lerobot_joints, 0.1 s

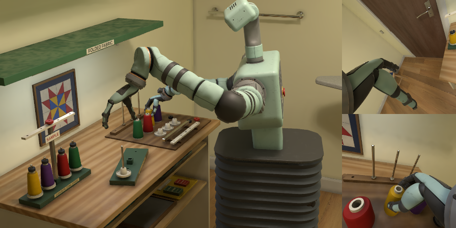R joints 22 55 -14 95 49 -65 98, 568 -400 76, 34 36 -87, 72 -69 0, 35, tips 13 14 104, 18 61 105, 3 62 105. L joints -9 103 42 104 114 -115 97, 409 521 394, 0 0 -100, -71 -71 0, 81, tips 13 10 103, 18 -89 104, 3 -90 105. Torso joints 245. Base. Camera -64 1917 948, 21 -92 -34, -98 -21 -3
{"right_j1.pos": 21.5, "right_j2.pos": 55.3, "right_j3.pos": -14.2, "right_j4.pos": 95.5, "right_j5.pos": 49.2, "right_j6.pos": -64.5, "right_j7.pos": 97.7, "right_grip.pos": 44, "right_thumb_x.pos": 13.3, "right_thumb_y.pos": 13.9, "right_thumb_z.pos": 104.3, "right_index_x.pos": 17.8, "right_index_y.pos": 61.3, "right_index_z.pos": 105.1, "right_middle_x.pos": 3.2, "right_middle_y.pos": 62.1, "right_middle_z.pos": 105.1, "left_j1.pos": -9.0, "left_j2.pos": 102.7, "left_j3.pos": 41.9, "left_j4.pos": 103.6, "left_j5.pos": 114.0, "left_j6.pos": -114.6, "left_j7.pos": 96.7, "left_grip.pos": 100, "left_thumb_x.pos": 12.7, "left_thumb_y.pos": 10.3, "left_thumb_z.pos": 103.3, "left_index_x.pos": 17.8, "left_index_y.pos": -89.0, "left_index_z.pos": 104.3, "left_middle_x.pos": 3.5, "left_middle_y.pos": -89.5, "left_middle_z.pos": 105.2, "t1.pos": 245.2, "forward.pos": 0.0, "left.pos": 0.0, "turn_left.pos": 0.0}

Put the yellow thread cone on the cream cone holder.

{"right_j1.pos": 21.5, "right_j2.pos": 55.3, "right_j3.pos": -14.2, "right_j4.pos": 95.5, "right_j5.pos": 49.1, "right_j6.pos": -64.5, "right_j7.pos": 97.7, "right_grip.pos": 22, "right_thumb_x.pos": 13.2, "right_thumb_y.pos": 27.9, "right_thumb_z.pos": 102.3, "right_index_x.pos": 17.9, "right_index_y.pos": 56.3, "right_index_z.pos": 104.1, "right_middle_x.pos": 3.2, "right_middle_y.pos": 60.1, "right_middle_z.pos": 104.1, "left_j1.pos": -9.0, "left_j2.pos": 102.7, "left_j3.pos": 41.9, "left_j4.pos": 103.6, "left_j5.pos": 114.0, "left_j6.pos": -114.5, "left_j7.pos": 96.7, "left_grip.pos": 100, "left_thumb_x.pos": 12.7, "left_thumb_y.pos": 10.3, "left_thumb_z.pos": 103.3, "left_index_x.pos": 17.8, "left_index_y.pos": -89.0, "left_index_z.pos": 104.3, "left_middle_x.pos": 3.5, "left_middle_y.pos": -89.5, "left_middle_z.pos": 105.2, "t1.pos": 245.1, "forward.pos": -0.1, "left.pos": 0.0, "turn_left.pos": 0.0}
